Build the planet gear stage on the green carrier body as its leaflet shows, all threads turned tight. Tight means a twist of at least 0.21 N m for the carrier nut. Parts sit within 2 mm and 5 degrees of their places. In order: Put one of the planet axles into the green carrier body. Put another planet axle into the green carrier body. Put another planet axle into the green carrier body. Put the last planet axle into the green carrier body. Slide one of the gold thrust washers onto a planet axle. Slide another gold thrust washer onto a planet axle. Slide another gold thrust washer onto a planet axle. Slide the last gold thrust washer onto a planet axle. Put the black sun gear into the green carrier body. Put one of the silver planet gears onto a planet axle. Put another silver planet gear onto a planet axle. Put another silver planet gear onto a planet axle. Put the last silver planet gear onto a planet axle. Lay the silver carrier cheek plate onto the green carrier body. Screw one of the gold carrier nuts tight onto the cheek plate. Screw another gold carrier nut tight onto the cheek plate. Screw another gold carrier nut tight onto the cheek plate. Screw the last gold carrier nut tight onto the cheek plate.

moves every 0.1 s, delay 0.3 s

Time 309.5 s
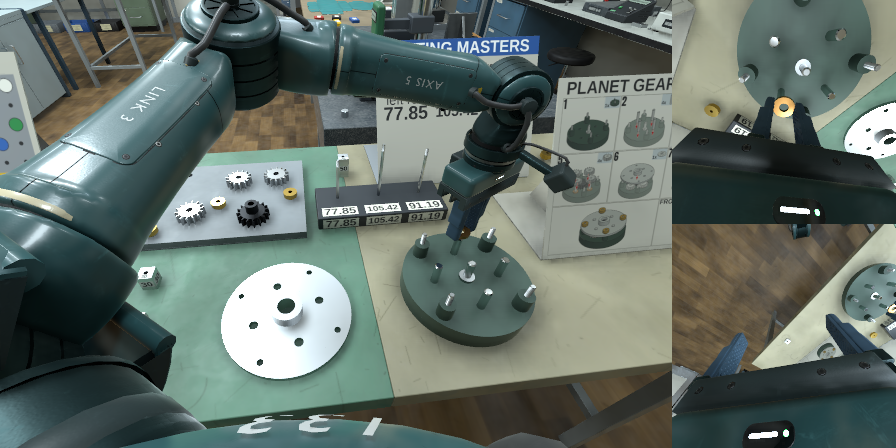C543 R609530269500600500414500550110e609487194 L551591340501600500417500445027e476524335 E530543

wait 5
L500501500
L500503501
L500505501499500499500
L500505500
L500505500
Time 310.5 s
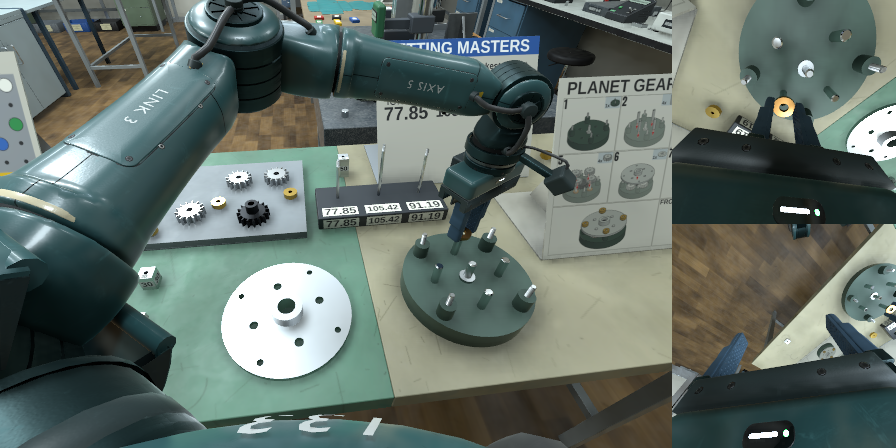C543 R609530269500600500414500550110e609487194 L552591340501600500417501445027e477525335 E530543

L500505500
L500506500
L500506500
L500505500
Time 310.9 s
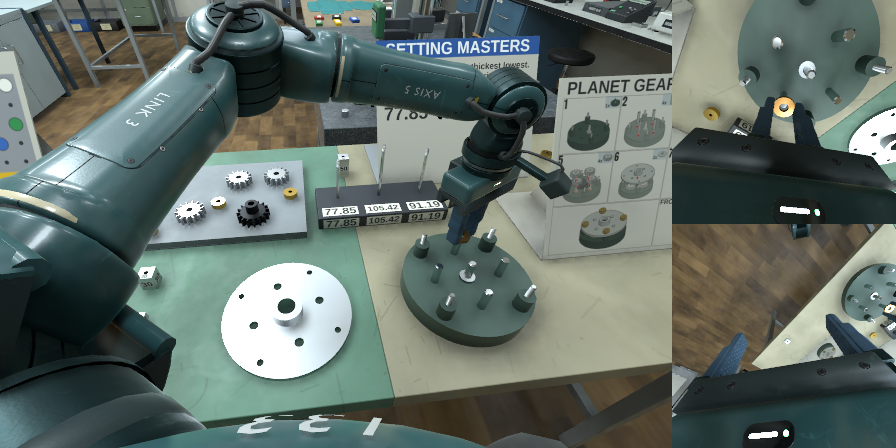C543 R609530269500600500414500550110e609487194 L552593341502600499417501445027e477526335 E530543

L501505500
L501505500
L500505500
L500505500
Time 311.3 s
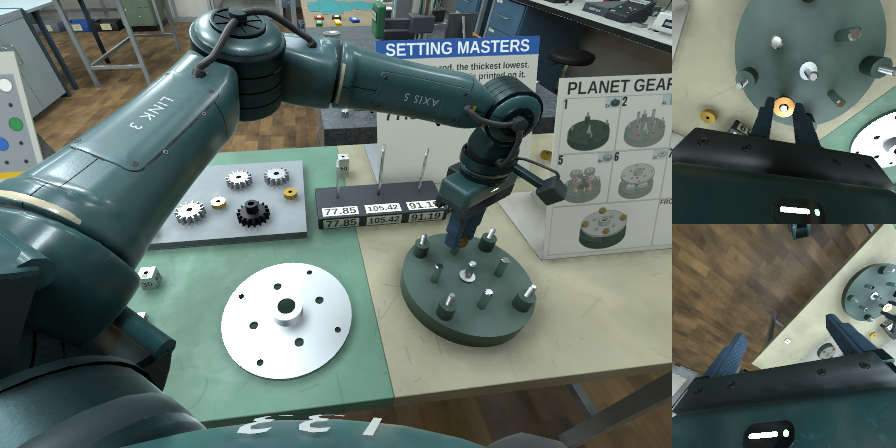C543 R609530269500600500414500550110e609487194 L552596341502600499417501445027e477527335 E530543

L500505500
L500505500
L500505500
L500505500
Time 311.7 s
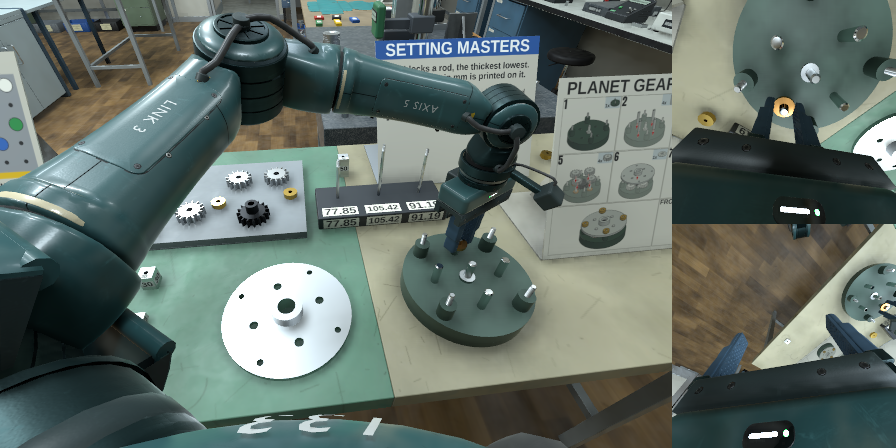C543 R609530269500600500414500550110e609487194 L552598341502600499417501445027e477528336 E530543

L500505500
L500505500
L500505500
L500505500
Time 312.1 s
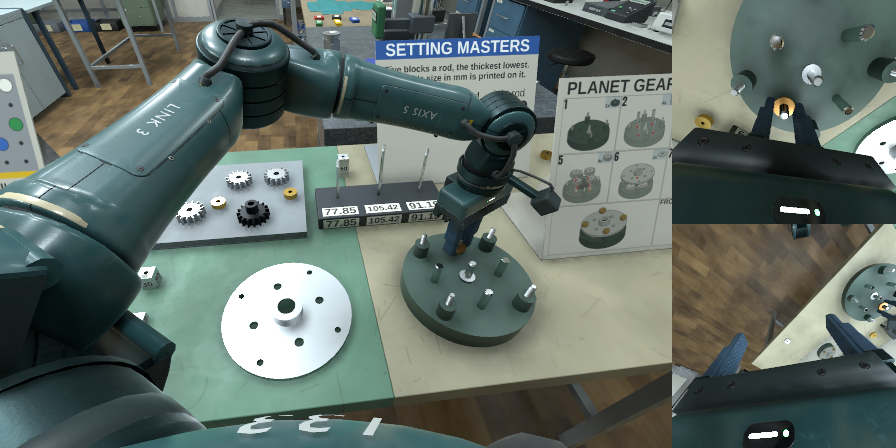C543 R609530269500600500414500550110e609487194 L552600341502600499417501445027e477530336 E530543

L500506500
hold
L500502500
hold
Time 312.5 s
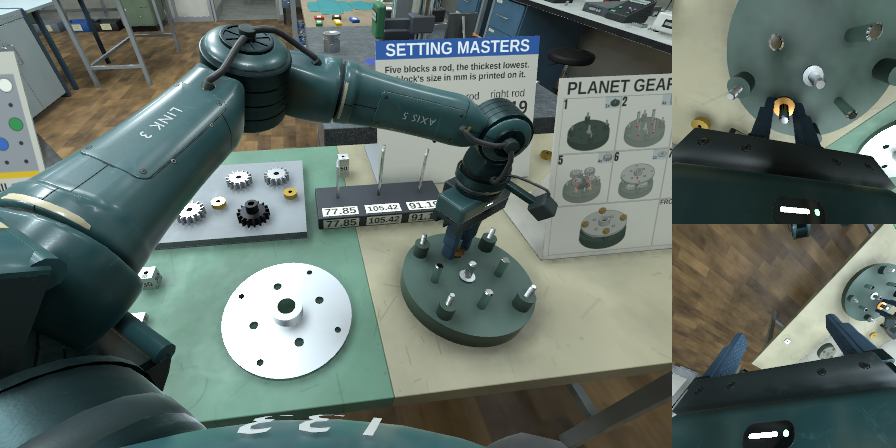C543 R609530269500600500414500550110e609487194 L552602341502600499417501445027e478531336 E530543

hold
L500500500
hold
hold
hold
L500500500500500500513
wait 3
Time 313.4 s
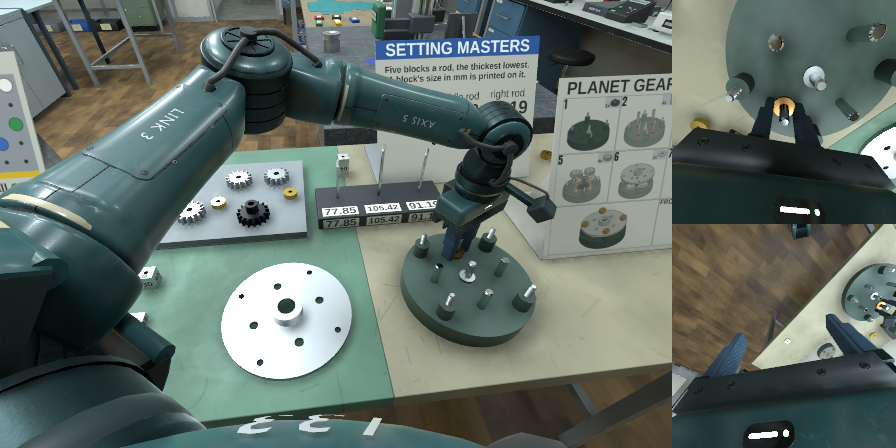C543 R609530269500600500414500550110e609487194 L552603341502600499417501445027e478531336 E530543

L500497500
L500488500
L500478500
L500471500
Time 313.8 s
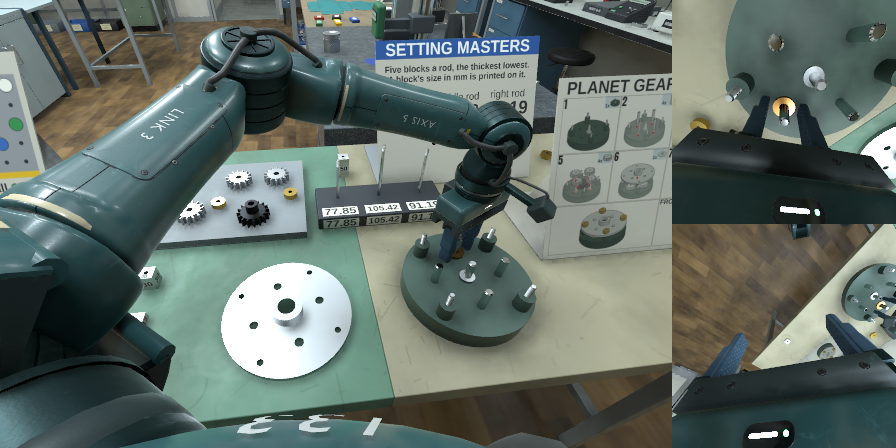C543 R609530269500600500414500550110e609487194 L552603341502600499417501445040e478531336 E530543

L493469500
L476471503
L459478505
L447488506
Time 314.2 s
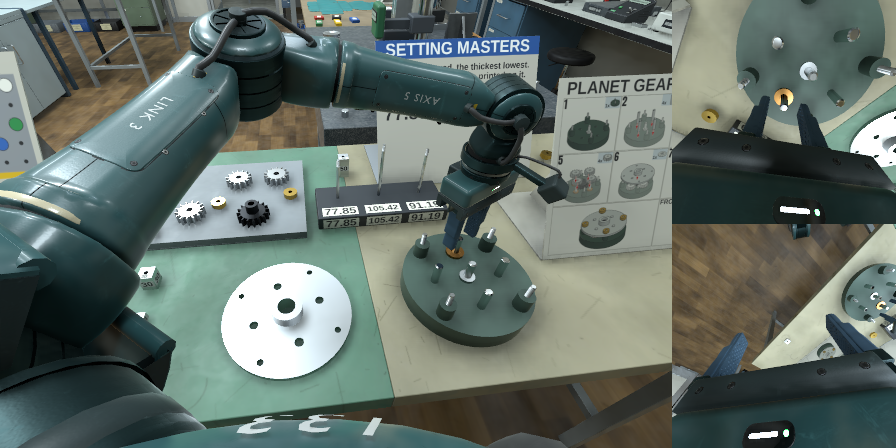C543 R609530269500600500414500550110e609487194 L552593341502600499417501445040e477527335 E530543

L441496507
L439500507e441498499
L439501507500500501500e441498494
L438501507
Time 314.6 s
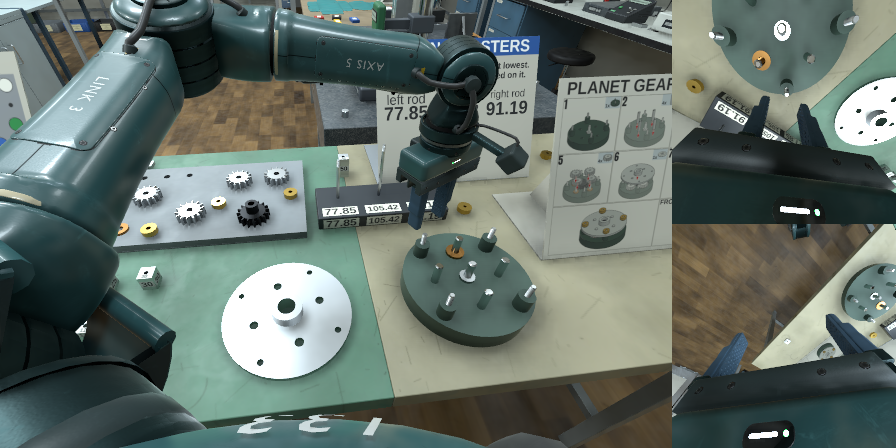C543 R609530269500600500414500550110e609487194 L534585343502600499417502445040e461522338 E530543

L438501507500500501504
L439501507
L439501507
L439500507
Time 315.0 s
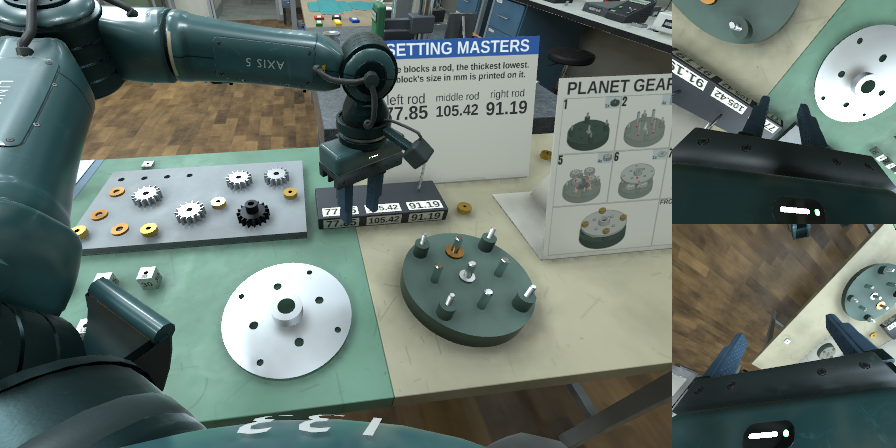C543 R609530269500600500414499550110e609487194 L507585346502600500417502445041e435522335 E530543

L438500507
L438501507
L439501507
L439500507
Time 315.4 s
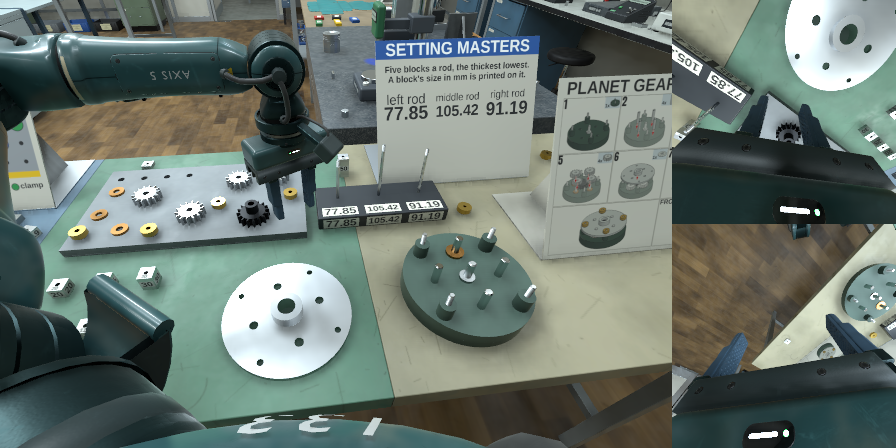C543 R609530269500600500414500550110e609487194 L481585349502600500417502445044e412528326 E530543

L439500508
L439500508499500501500
L439501507
L438501507e485519470
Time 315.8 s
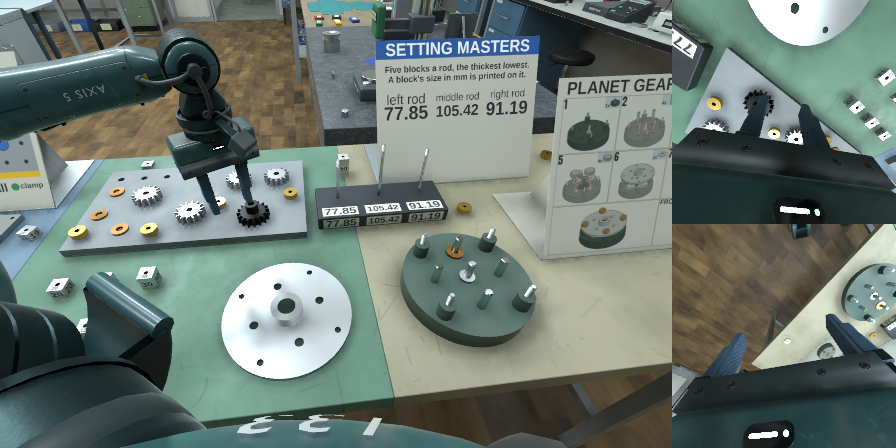C543 R609530269500600500414500550110e609487194 L455585352502600500417502445044e394537311 E530543

L438501508
L439501508
L441504507
L447507507e496509487
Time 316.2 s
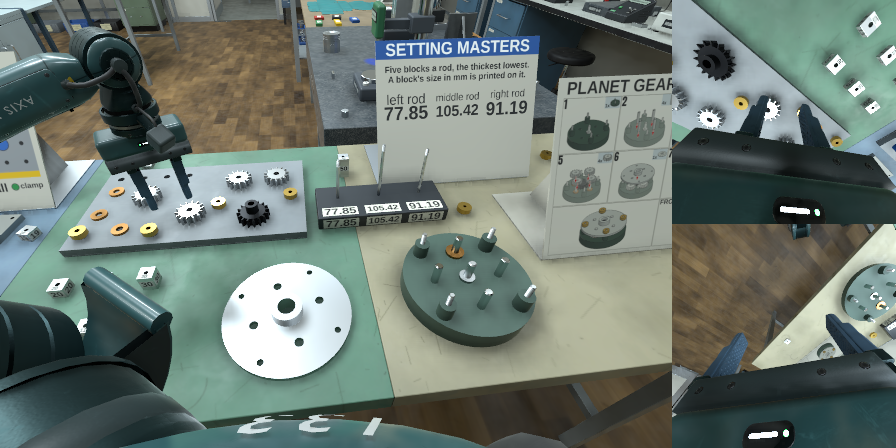C543 R609530269500600500414500550110e609487194 L429586355502600500417501445044e385544297 E530543

L457512506
L471517504
L483518502
L493511501500500500500
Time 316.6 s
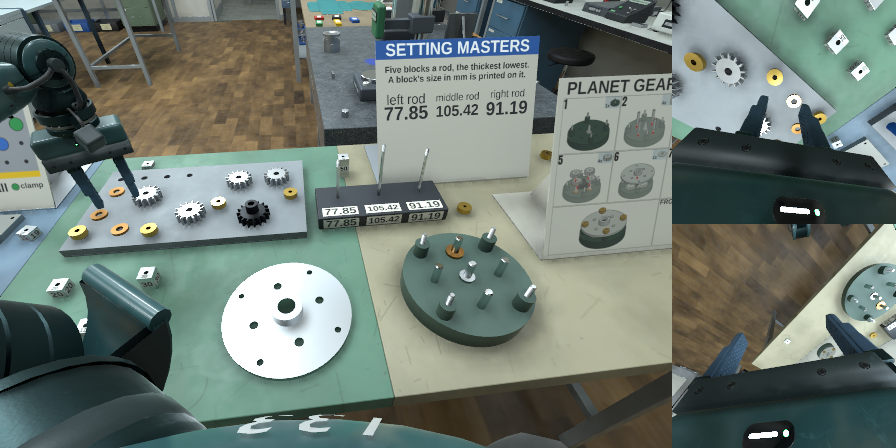C543 R609530269500600500414500550110e609487194 L405588357502600500417501445044e382549288 E530543

L498503501
hold
hold
hold
